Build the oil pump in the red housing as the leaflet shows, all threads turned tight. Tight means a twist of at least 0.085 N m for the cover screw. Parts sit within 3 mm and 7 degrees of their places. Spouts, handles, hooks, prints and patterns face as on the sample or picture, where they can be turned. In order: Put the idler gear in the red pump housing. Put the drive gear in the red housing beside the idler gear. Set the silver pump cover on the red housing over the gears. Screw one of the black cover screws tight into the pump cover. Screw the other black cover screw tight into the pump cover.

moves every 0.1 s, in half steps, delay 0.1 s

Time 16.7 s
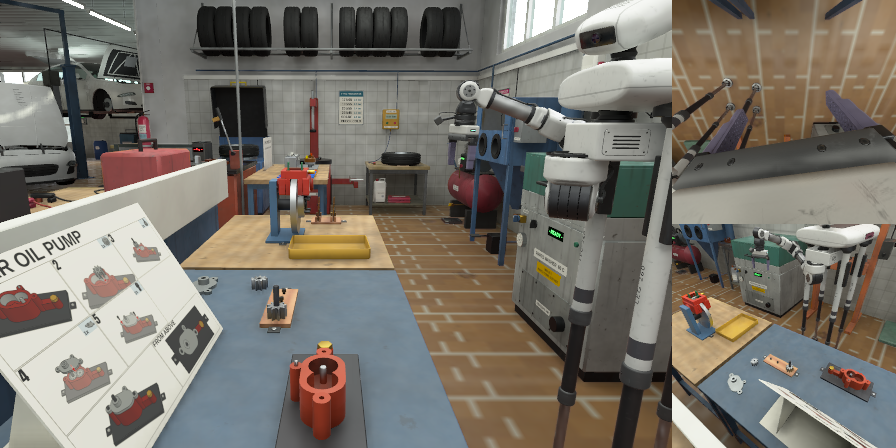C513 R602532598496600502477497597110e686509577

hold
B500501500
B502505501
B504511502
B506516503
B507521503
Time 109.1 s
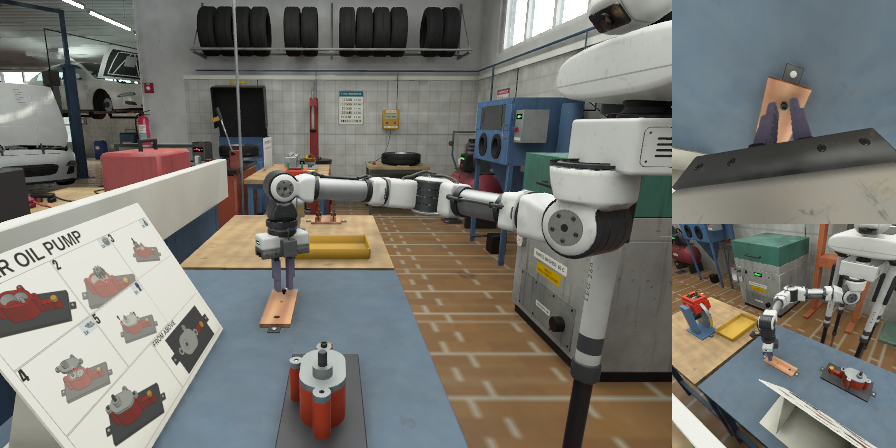C513 R472590476500600500586500550018e559540502

hold
R500498500500500500489
hold
hold
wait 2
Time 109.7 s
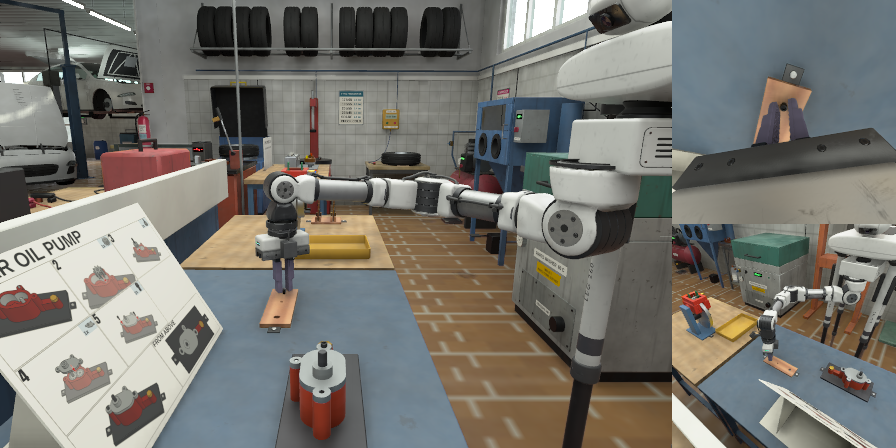C513 R472590476500600500586500550009e559540502

hold
hold
R500502500500500500497
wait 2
R500488500
R500474500500498500500
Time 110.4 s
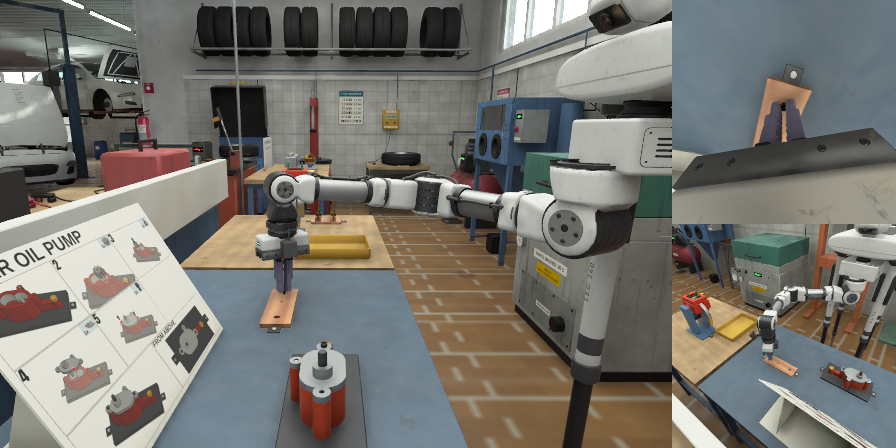C513 R472590476500600500586500550008e559540502

R498452500500490500500
R500436500500480500500
R500420496500468500500e496458494
R503412490500462500500e496448492
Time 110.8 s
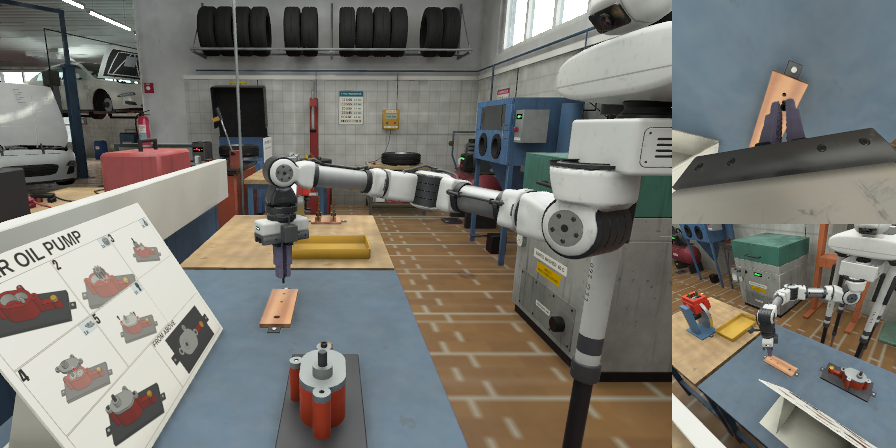C513 R472579475500600500581500558008e558537502

R506422472500462500500e495446490
R509440455500464500500e495444488
R512460441500462500500e493458488
R516474431500460500500e489478489
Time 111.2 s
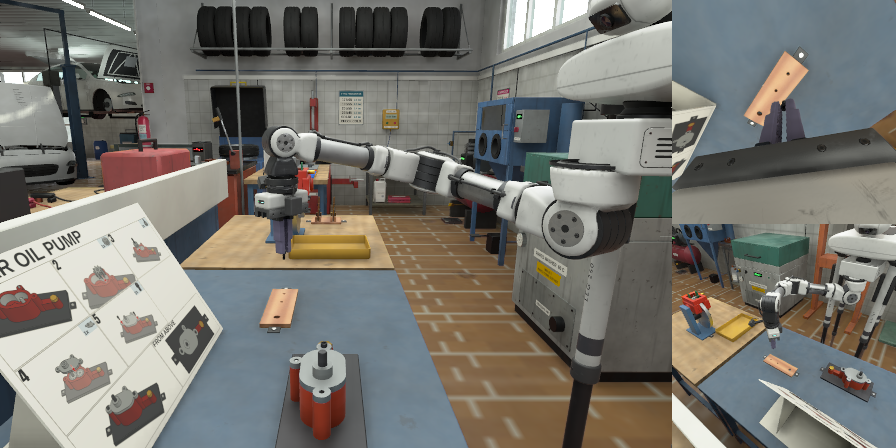C513 R473565469500600500563500578008e557526500

R519486419500460500500e485494489
R518492409500460500500e481498485
R520494403500460500500e475494480
R522496400500460498500e478472475
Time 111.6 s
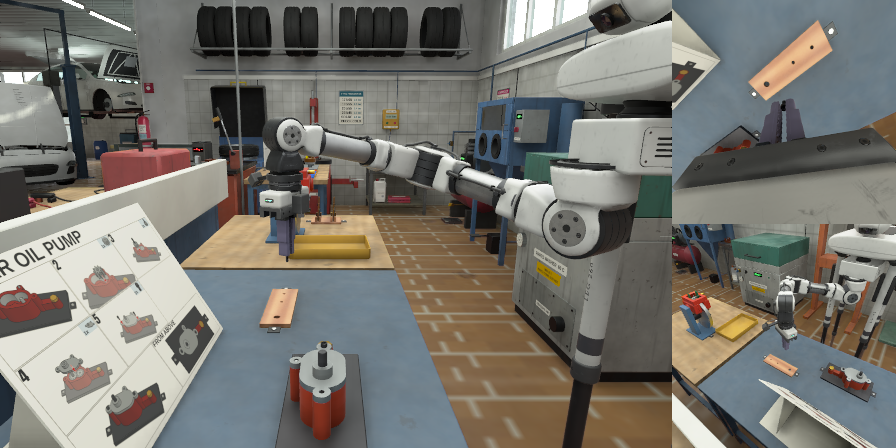C513 R477562452500600500538500593008e555523497

R524496400498460498500e478468473
R522498400498460500500e472484472
R522498398498460500500e466496468
R522498398500460500500e462496462
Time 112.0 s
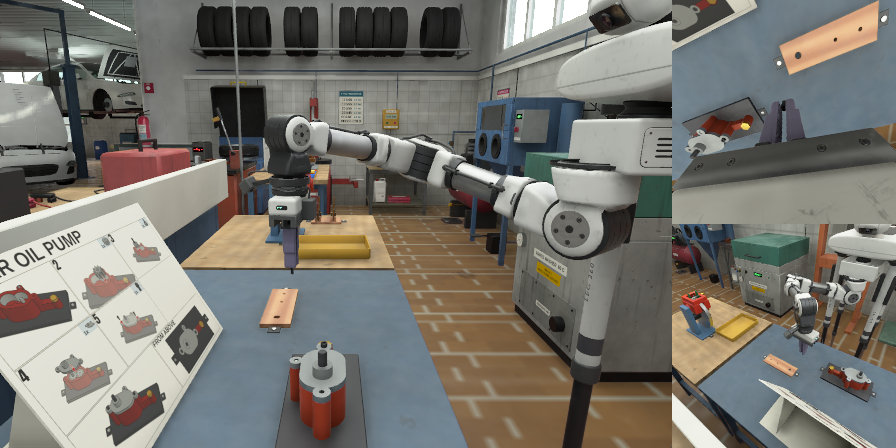C513 R482561431500600500510500599008e550518492

R522496398500460500500e459498458
R522496400500460500500e459498454
R522496400498460500500e459498450
R522496400500460500500e459498446
